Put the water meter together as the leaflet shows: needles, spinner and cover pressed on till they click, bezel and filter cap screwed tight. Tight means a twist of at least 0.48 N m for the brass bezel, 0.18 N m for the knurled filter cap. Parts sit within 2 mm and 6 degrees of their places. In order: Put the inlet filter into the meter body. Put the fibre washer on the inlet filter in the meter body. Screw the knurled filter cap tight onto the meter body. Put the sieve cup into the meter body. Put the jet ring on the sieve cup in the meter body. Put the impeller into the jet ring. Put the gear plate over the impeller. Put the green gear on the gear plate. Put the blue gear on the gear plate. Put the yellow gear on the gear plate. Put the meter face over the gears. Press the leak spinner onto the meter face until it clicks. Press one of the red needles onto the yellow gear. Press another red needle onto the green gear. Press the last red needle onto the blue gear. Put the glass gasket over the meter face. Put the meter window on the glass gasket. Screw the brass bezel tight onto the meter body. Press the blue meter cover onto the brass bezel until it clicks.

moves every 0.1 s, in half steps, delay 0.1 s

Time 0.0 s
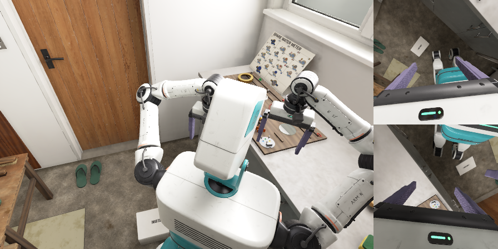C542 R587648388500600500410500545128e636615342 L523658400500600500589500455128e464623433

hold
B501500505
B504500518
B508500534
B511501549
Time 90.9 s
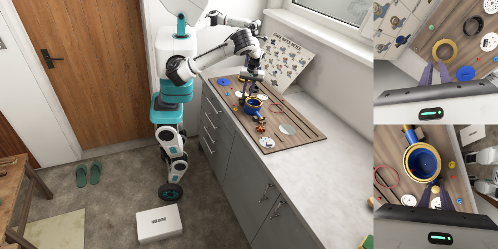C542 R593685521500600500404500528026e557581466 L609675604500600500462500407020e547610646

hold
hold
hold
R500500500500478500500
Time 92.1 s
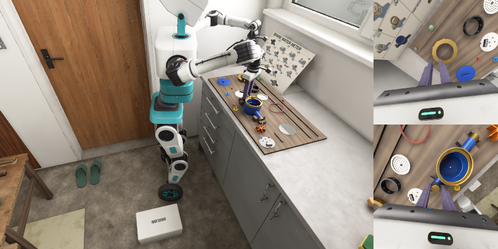C542 R593685521500600500440500420032e560589459 L609675604500600500462500407020e547610646

R500500500500390500500e506518490
R500500500500390500500
R500500500500390500500
R500502500500390500500
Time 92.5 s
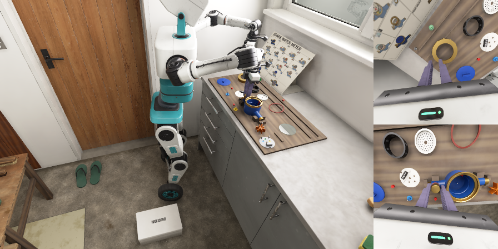C542 R593685521500600499519500402032e562594457 L609675604500600500462500407020e547610646

R500500500500390500500e502516492
R500500500501390502500
R500500500500390500500
R501500502500392500500
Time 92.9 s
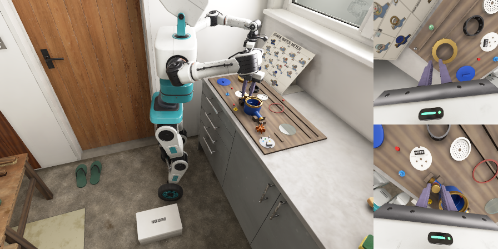C542 R593685521500600500585500448032e563598455 L609675604500600500462500407020e547611646

R500500500500392500500e503510496
R500500500500390500500
R500502500500390500500
R500500500500390500500
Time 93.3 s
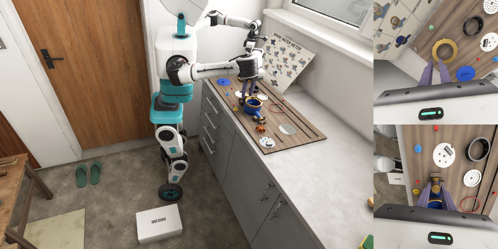C542 R593685521500600500596500527032e563601454 L609675604500600500462500407020e547610646

R500500500500390500500
R500500500500394500500e502508499
R500500500498402501500
R500500500500426500484
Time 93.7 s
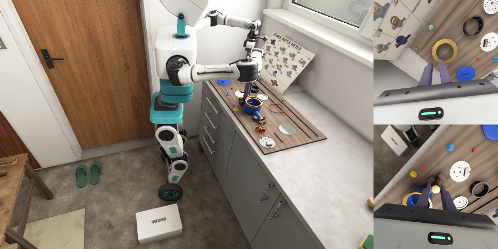C542 R593685521500600500546499589032e564605452 L609675604500600500462500407020e547610646

R500500500500464500500
R500500500
hold
hold
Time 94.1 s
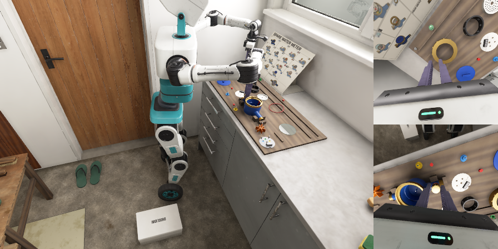C542 R593685521500600500513500599029e564606452 L609675604500600500462500407020e547610646

hold
R500500500500522500500
R500500500500560500500
R500500500500588500500
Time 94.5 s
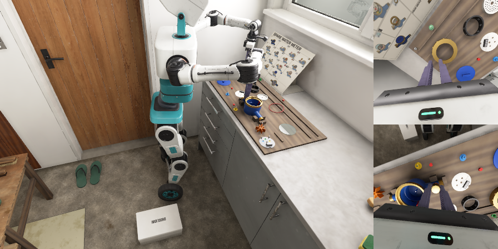C542 R593685521500600500520500598026e564606452 L609675604500600500462500407020e547610646

R500500500500602500500e498484505
R500500500500608500500
R500500500500610500500
R500500500500610500500
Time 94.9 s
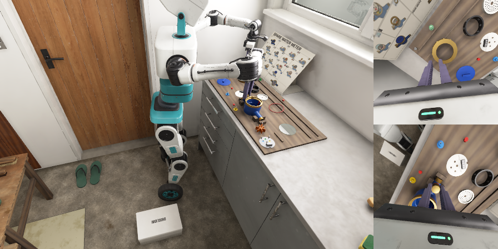C542 R593685521500600500580500560026e564603453 L609675604500600500462500407020e547610646

R500500500500610500500e497482506
R500500500500610500500
R500500500500610500500
R500500500500610500500
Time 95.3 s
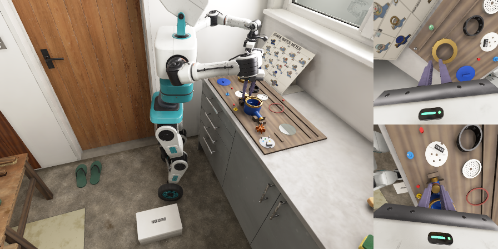C542 R593685521500600500598500481026e563600454 L609675604500600500462500407020e547610646

R500500500500610500500e495480507
R500500500500610500500
R500500500500610500500
R500500500500610500500e494478510
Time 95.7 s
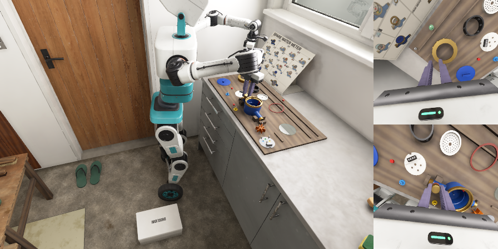C542 R593685521500600500552500415026e562596456 L609675604500600500462500407020e547610646

R500500500500610500500
R500500500500610500500
R500500500500610500500
R500500500500610500500
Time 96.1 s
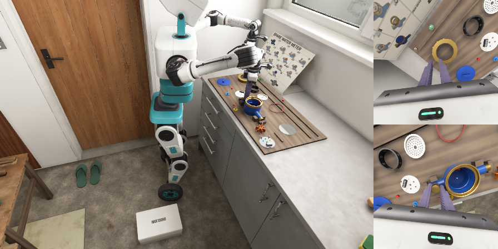C542 R593685521500600500472500404026e561592458 L609675604500600500462500407020e547610646

R500500500500610500500e491472516
R500500500500610500500
R500500500500610500500
R500500500500606500500
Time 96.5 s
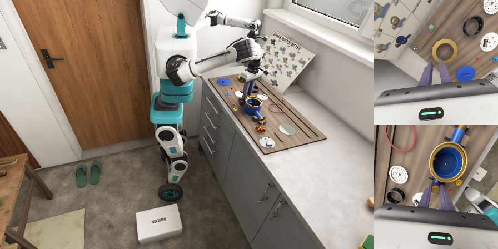C542 R593685521500600500410500456026e559587461 L609675604500600500462500407020e547610646

R500500500500600500500
R500500500500574500500
R500500500500534500500
hold
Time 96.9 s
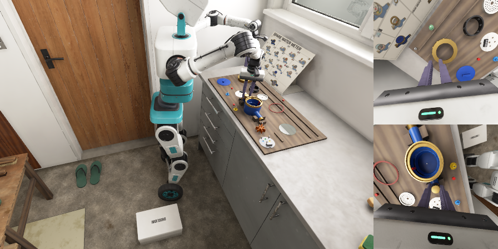C542 R593685521500600500403500525026e557582465 L609675604500600500462500407020e547610646

hold
R500500500500500500510
R500500500500500500506
hold
hold
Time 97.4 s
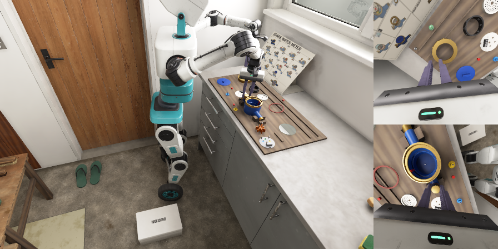C542 R593685521500600500404500528029e557582465 L609675604500600500462500407020e547610646

R500500500500494500500
R500500500500460500500
R500500500500422500500
R500500500500402500500
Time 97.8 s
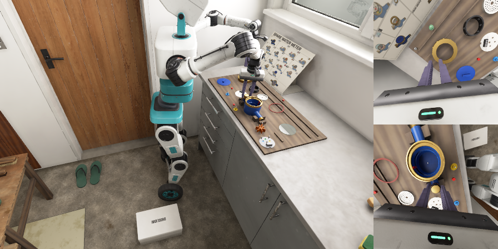C542 R593685521500600500400500508032e558583464 L609675604500600500462500407020e547610646

R500500500500394500500
R500500500500392500500
R500500500500390500500
R500500500500390500500e506518490
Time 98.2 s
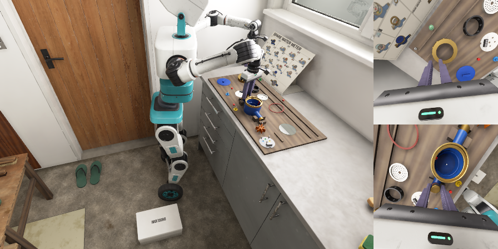C542 R593685521499600500425500434032e560588460 L609675604500600500462500407020e547610646

R500500500500390500500
R500500500500390500500
R500502500500390500500
R500502500502390499500
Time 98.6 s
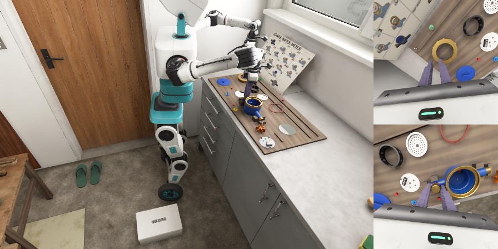C542 R593685521500600500498500400032e561593458 L609675604500600500462500407020e547610646

R500500500502390499500
R500498500500390500500e503512494
R500500500500390500500
R500500500500390500500
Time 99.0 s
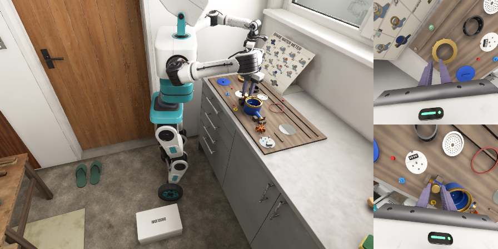C542 R593685521500600500573500431032e562597455 L609675604500600500462500407020e547610646

R500502500500392500500
R500500500500392500500
R500500500500390500500e503514496
R500500500500390500500
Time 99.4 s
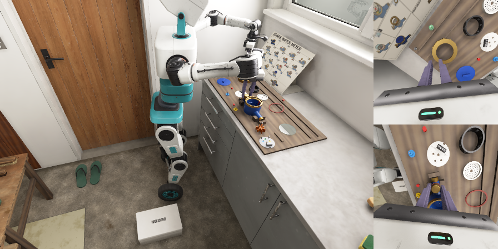C542 R593685521500600500600500507032e563601454 L609675604500600500462500407020e547610646

R500500500500390500500
R500500500500390500500
R500500500500390500500e502508499
R500500500500396500500
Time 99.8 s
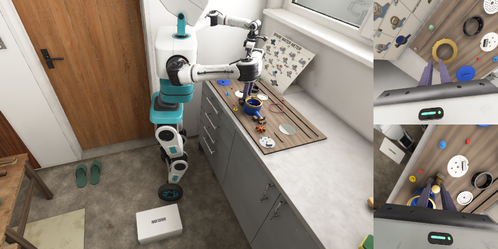C542 R593685521500600500562499578032e564605453 L609675604500600500462500407020e547610646

R500500500500410500484
R500500500500446500500
R500500500500480500500
hold
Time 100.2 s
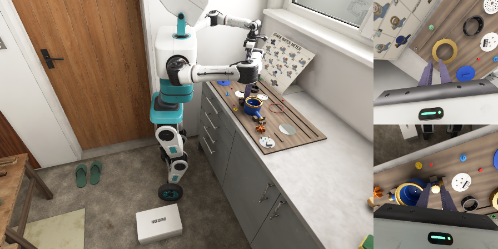C542 R593685521500600501513499599030e564606452 L609675604500600500462500407020e547610646

hold
hold
R500500500500506500500
R500500500500538500500
R500500500500572500500
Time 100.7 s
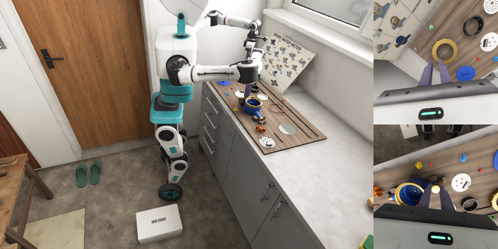C542 R593685521500600501514499599026e564606452 L609675604500600500462500407020e547610646

R500502500500594500500e498484505
R500502500498604501500
R500502500498608501500
R500500500500610500500
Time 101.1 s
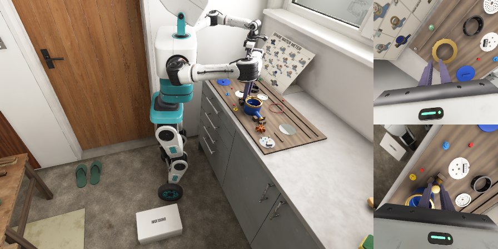C542 R593685521500600500571500570026e564604453 L609675604500600500462500407020e547610646

R500500500500610500500e497484506
R500500500500610500500
R500500500500610500500
R500500500500610500500
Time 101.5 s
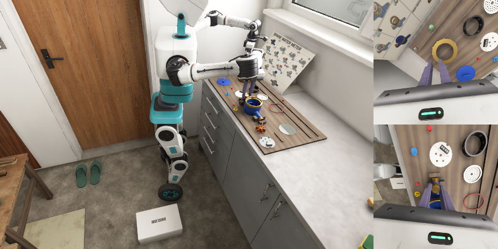C542 R593685521500600500600500495026e563601454 L609675604500600500462500407020e547611646

R500500500500610500500e497482506
R500500500500610500500
R500500500500610500500
R500500500500610500500e494478510
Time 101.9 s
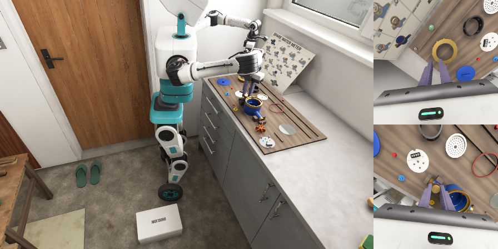C542 R593685521500600500563500423026e562597455 L609675604500600500462500407020e547610646

R500500500500610500500
R500500500500608500500
R500500500500600500500
R500500500500590500500
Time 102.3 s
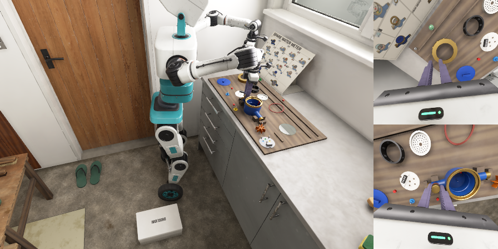C542 R593685521500600500486500401026e561593458 L609675604500600500462500407020e547611646

R500500500500576500500e494480510
R500500500500562500500
R500500500500558500500
R500500500500554500500
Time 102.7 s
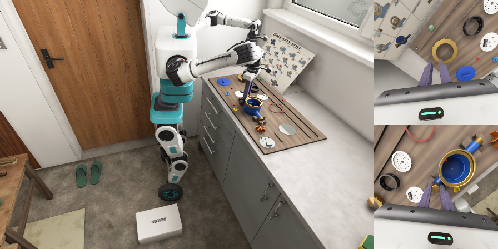C542 R593685521500600500435500424026e560590459 L609675604500600500462500407020e547610646

R500500500500534500500
R500500500500514500500
hold
hold
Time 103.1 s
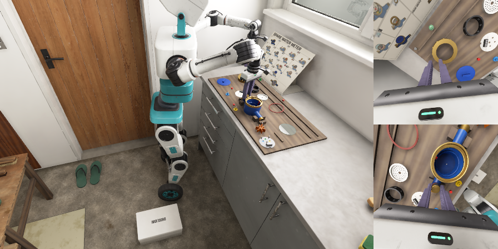C542 R593685521500600500418500443026e560588460 L609675604500600500462500407020e547610646

R500500500500508500500
R500500500500516500500
R500500500500520500500
R500500500500520500500
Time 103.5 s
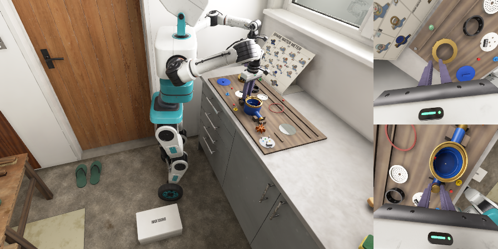C542 R593685521500600500415500448026e560588460 L609675604500600500462500407020e547610646

hold
hold
R500500500500502500500
hold
R500500500500502500510
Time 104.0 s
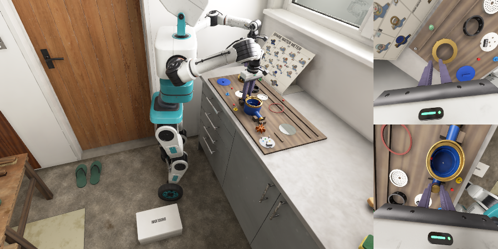C542 R593685521500600500410500456026e560587461 L609675604500600500462500407020e547610646

R500500500500500500506
hold
hold
hold
